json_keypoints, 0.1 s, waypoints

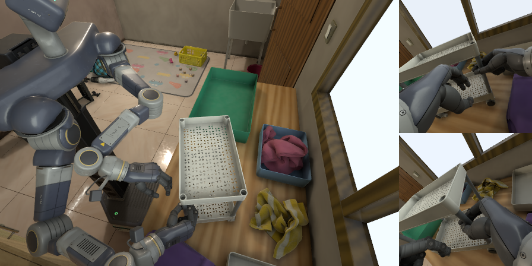R 482 -308 197, -2 94 -34, 100 0 -6, 0, tips 14 46 122, 23 51 126, 6 54 123, -11 43 56, -22 41 51. L 400 -287 202, 40 -15 -90, -87 -36 -33, 23, tips 15 -27 124, 24 -66 125, 6 -66 126, -10 -41 64, -22 -39 58. Base. Camera 547 -509 788, -7 64 -76, 99 12 1
{"right": {"points": [484.7, -420.6, 238.4, 471.8, -308.0, 197.8, 491.8, -307.9, 196.6], "thumb": [14.3, 45.6, 122.3], "index": [23.5, 51.2, 125.6], "middle": [5.6, 54.0, 123.2], "ring": [-10.5, 43.2, 55.6], "little": [-22.0, 41.5, 51.0]}, "left": {"points": [351.6, -269.3, 310.0, 380.8, -295.2, 194.5, 418.7, -279.6, 208.7], "thumb": [15.2, -27.5, 123.9], "index": [23.7, -65.9, 125.1], "middle": [5.8, -65.9, 125.6], "ring": [-9.6, -41.2, 63.9], "little": [-21.6, -39.0, 57.7]}, "base": [0.0, 0.0, 0.000]}

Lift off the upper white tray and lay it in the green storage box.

{"right": {"points": [484.6, -420.0, 238.7, 471.7, -307.4, 198.0, 491.7, -307.3, 196.8], "thumb": [17.8, 64.7, 112.8], "index": [20.4, 38.1, 120.2], "middle": [5.7, 48.2, 120.1], "ring": [-10.3, 42.9, 55.6], "little": [-21.6, 41.4, 51.0]}, "left": {"points": [351.7, -278.3, 381.2, 381.1, -295.9, 264.1, 418.4, -278.9, 279.0], "thumb": [15.2, -27.7, 123.9], "index": [24.3, -65.8, 125.1], "middle": [5.0, -66.1, 125.5], "ring": [-9.6, -41.1, 64.6], "little": [-21.5, -39.1, 58.7]}, "base": [0.2, 0.5, 0.000]}
